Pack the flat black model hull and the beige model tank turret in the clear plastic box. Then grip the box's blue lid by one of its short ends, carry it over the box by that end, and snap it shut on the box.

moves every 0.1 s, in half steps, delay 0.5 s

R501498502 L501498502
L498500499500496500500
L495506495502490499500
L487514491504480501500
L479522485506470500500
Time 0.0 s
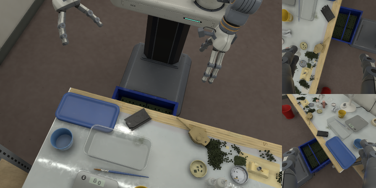C561 R462671408546567441426491433126t500425646i512574647m488574647e452637459 L570670379481597483505518598126t500575645i512426647m488426647e584623411

L472528479508460500500
L466536474508452500500
L462542473509446502500
L458546474508442500500
L456548476508442500500
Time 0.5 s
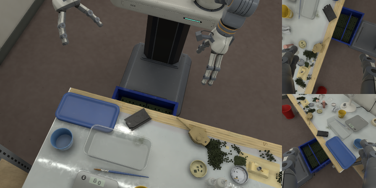C561 R462671408546567441426491433126t500425646i512574647m488574647e452637459 L568672378482597483495516599126t500575645i512426647m488426647e582624410

L454550477506442500500
L453550479504442499500
L452552482502442499500
L450554484500442500500
L448556485500442500500
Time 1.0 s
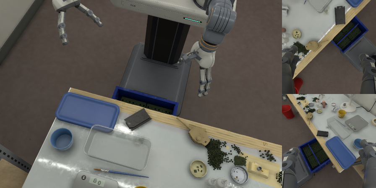C561 R462671408546567441426491433126t500425646i512574647m488574647e452637459 L557684370491598485448508585126t500575645i512426647m488426647e569633401

L447558487498444499500
L448560491496444499500
L447562494494442500500
L445564496494442502500
L444566499492442502500
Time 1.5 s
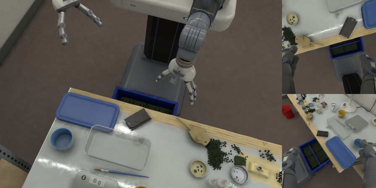C561 R462671408546567441426491433126t500425646i512574647m488574647e452637459 L545698365499599485413506549126t500575645i512426647m488426647e555643396

L443568503490442503500
L441568505488444503500
L442570509486444504500
L447566510486448504500
L453558510488456503500
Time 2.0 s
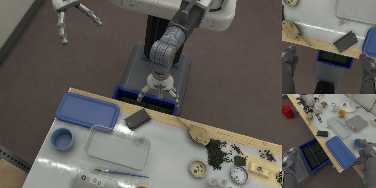C561 R462671408546567441426491433126t500425646i512574647m488574647e452637459 L531715363507598482400508500126t500575645i512426647m488426647e539657395

L465544509490466503500
L477530508493478504500
L489516505497488503500
L495504503
L501498502500498500500
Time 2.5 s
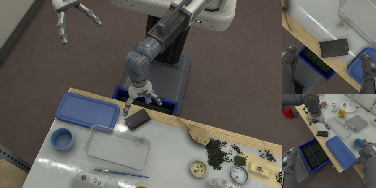C561 R462671408546567441426491433126t500425646i512574647m488574647e452637459 L517732364515596477411503455126t500575645i512426647m488426647e523672397

hold
hold
L501504498
L505512495
L510524489
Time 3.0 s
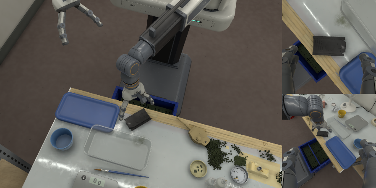C561 R462671408546567441426491433126t500425646i512574647m488574647e452637459 L513737365516596476416500445126t500575645i512426647m488426647e519676399

L512538484498498501500
L512546484
L510550489
L507544494
L504538499
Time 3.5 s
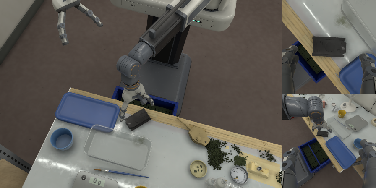C561 R462671408546567441426491433126t500425646i512574647m488574647e452637459 L514739364516596476417500445126t500575645i512426647m488426647e520678397

L502526501
L501516502
hold
L501500502
hold
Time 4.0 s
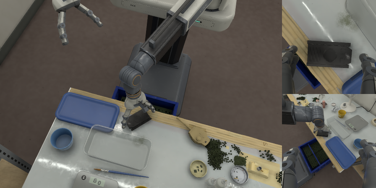C561 R462671408546567441426491433126t500425646i512574647m488574647e452637459 L516751361516596475417500444126t500575645i512426647m488426647e521688395

hold
hold
hold
hold
L502496501
hold
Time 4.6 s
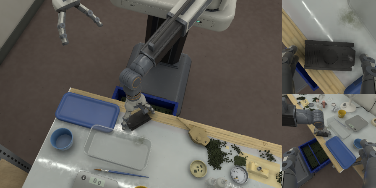C561 R462671408546567441426491433126t500425646i512574647m488574647e452637459 L516753361516596475417500444126t500575645i512426647m488426647e521691395

hold
Lt500499500i500501500m500501500
Lt500495500i500505500m500505500
Li500505500m500505500
Lt500495500i500505500m500505500
Lt500496500i500504500m500504500
Lt500496500i500504500m500504500
Li500504500m500504500
Lt500497500i500504500m500504500
Lt500497500i500504500m500504500
Lt500497500i500504500m500505500
Lt500497500i500504500m500505500
Lt500497500i500504500m500505500
Lt500497500i500504500m500505500
Lt500502500i500499500m500501500
Lt500492501i500506501m500507501
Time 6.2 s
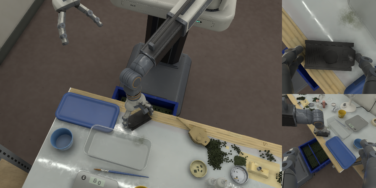C561 R462671408546567441426491433126t500425646i512574647m488574647e452637459 L516753361516596475417500444108t500564646i512439647m488438647e521690395

Lt500481502i500513502m500513502
Lt500474501i500519501m500519501
Lt500476501
L500498500t500476500i500520500m500521501
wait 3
L501492502
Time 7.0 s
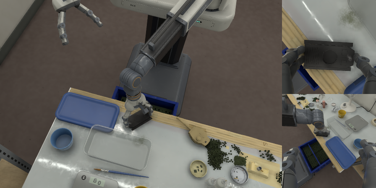C561 R462671408546567441426491433126t500425646i512574647m488574647e452637459 L516753361516596475417500444100t500560646i512443647m488442647e521690395

L501484502
L497468505
L494452510
L490438511500504500500
L487432506500508500500t500474500i500516500m500524500
L485440490500516500500
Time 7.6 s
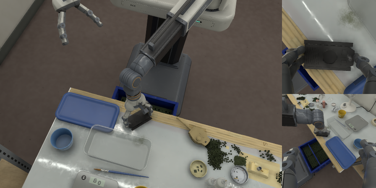C561 R462671408546567441426491433126t500425646i512574647m488574647e452637459 L516753361516596475417500444100t500560646i512443647m488443647e521689395

L484452471500524500500
L485468452500532500500
L486480440500536500500
L486486431500540500500
L485488429501542502500
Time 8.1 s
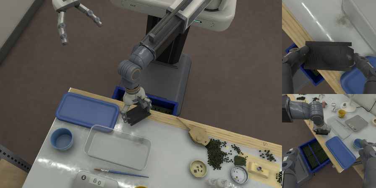C561 R462671408546567441426491433126t500425646i512574647m488574647e452637459 L513739363515596475415499447096t500559646i512449647m488442647e520678397

L486488431501542502500
L486488431498542501500
L488488431498542501500
L488488431499540502500
L489488437499536502500
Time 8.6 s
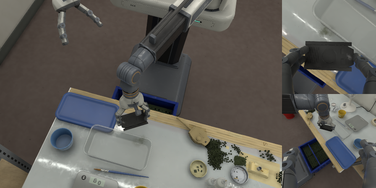C561 R462671408546567441426491433126t500425646i512574647m488574647e452637459 L509733349507596472403500475096t500559646i512449647m488442647e520674384

L488488447498532501500
L492490463500524500500
L496494476500514500500
L499496490498506501500
L501496498498502501500
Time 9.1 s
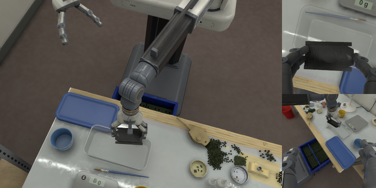C561 R462671408546567441426491433126t500425646i512574647m488574647e452637459 L505731331496596471401499511096t500559646i512449647m488442647e521672368

hold
hold
L499504498500504500500
L498512494500508500500
L497526488500512500500
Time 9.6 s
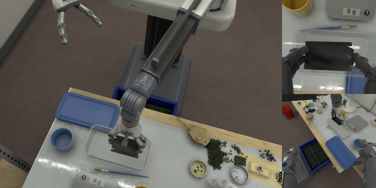C561 R462671408546567441426491433126t500425646i512574647m488574647e452637459 L503730323492595471404500526096t500559646i512449647m488442647e521671362

L497536488500514500500
L498548492501510502500
L501554498
L502556499
L501554502
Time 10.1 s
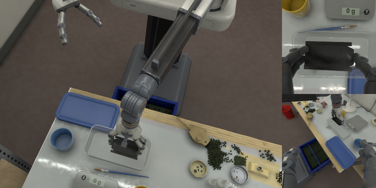C561 R462671408546567441426491433126t500425646i512574647m488574647e452637459 L503733322491596472405500531096t500559646i512449647m488442647e521674361

L501546502
L501536504
L501520502
L501516502
hold
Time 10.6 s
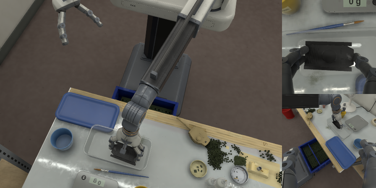C561 R462671408546567441426491433126t500425646i512574647m488574647e452637459 L502747320489596473407499535096t500559646i512449647m488442647e521686359

hold
L502512499
hold
L502512499505502503500t500481501i500510501m500519501
Lt500493501i500503501m500506501
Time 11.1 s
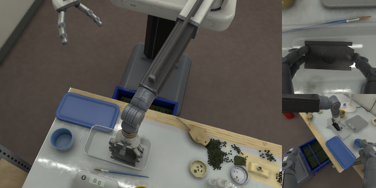C561 R462671408546567441426491433126t500425646i512574647m488574647e452637459 L502751321490595471406501535096t500559646i512449646m488442647e521690360

Lt500501500i500499500m500499500
Lt500502500i500498500m500498500
Lt500503500i500496501m500497500
Lt500504500i500495501m500497500
Lt500505500i500489501m500494500
Lt500503500i500487501m500496500
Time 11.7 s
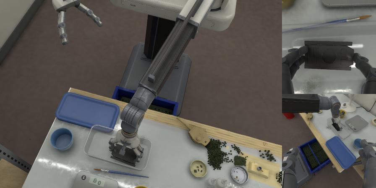C561 R462671408546567441426491433126t500425646i512574647m488574647e452637459 L502751321490595471407501536098t500560646i512448645m488441647e520690360

Lt500501500i500486501m500499500
Lt500499500i500492501m500502500
Li500500501m500504501
Li500505501m500504501
Li500506500m500505501
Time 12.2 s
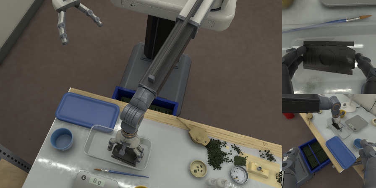C561 R462671408546567441426491433126t500425646i512574647m488574647e452637459 L502752321490595472407501536113t500566646i512437645m488434646e521690359

hold
Lm500506501
L501498502
L501492502m500506501
L501482502m500506502
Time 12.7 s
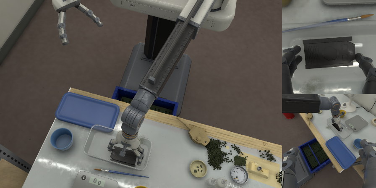C561 R462671408546567441426491433126t500425646i512574647m488574647e452637459 L502752320489596473407500536113t500565646i512436647m488434646e521691359

L501462502m500503501
L503444503m500499500
L509428512500498500500m500497499
L520422520498496501500
L539430529498492501500
L561446535498486501500m500499500
L585468537496478499500
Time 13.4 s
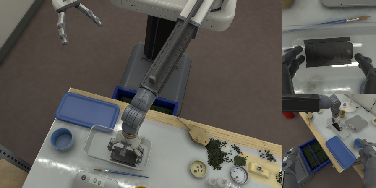C561 R462671408546567441426491433126t500425646i512574647m488574647e452637459 L502748321489596473407499536109t500565646i512437646m488440647e521685359

L601486537494474500500
L611498536494470500500
L613500536494470500500
L615502533494468500500
L617502533494468500500
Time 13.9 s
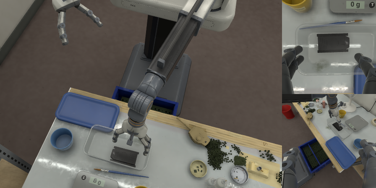C561 R462671408546567441426491433126t500425646i512574647m488574647e452637459 L512732327491595471404499529111t500565646i512437646m488437646e531673368

L615504533493470498500
L615502533495470497500
L615502533496468499500
L612502532494468500500
L603502530493472498500
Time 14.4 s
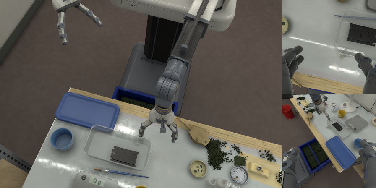C561 R462671408546567441426491433126t500425646i512574647m488574647e452637459 L540732336499593464400500503111t500565646i512437646m488436647e552674382

L588502526496476499500
L563500518498482499500
L540500512498488499500
L520500507
hold
